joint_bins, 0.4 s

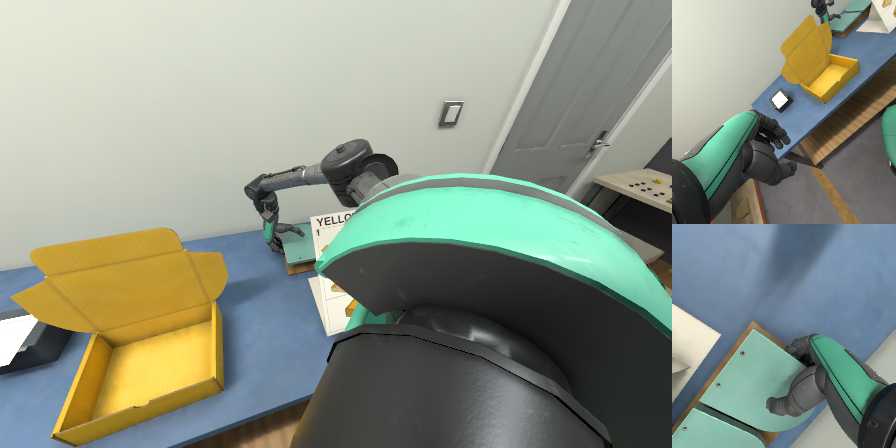R joints 84 58 -112 54 95 -71 -49, 423 -564 54, -53 -53 -66, 46 47 -75, 64, tips 15 7 125, 21 87 126, 4 87 125, -12 87 121, -28 89 109. L joints 58 80 -32 106 109 -81 -30, 432 320 355, 0 0 -100, -57 82 0, 26, tips 15 -26 124, 21 -67 125, 4 -68 125, -13 -68 121, -27 -70 109. Torso joints 318. Base. Head -64 36. Camera 62 -79 588, 32 -73 -60, -90 -44 5

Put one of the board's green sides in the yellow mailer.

126 118 126 120 124 124 130 142 128 132 128 128 123 128 128 122 128 128 122 128 128 125 129 128 128 128 128 128 128 128 69 128 128 128 128 128 128 128 128 128 128 128 128 128 128 128 128 128 128 128 128 128
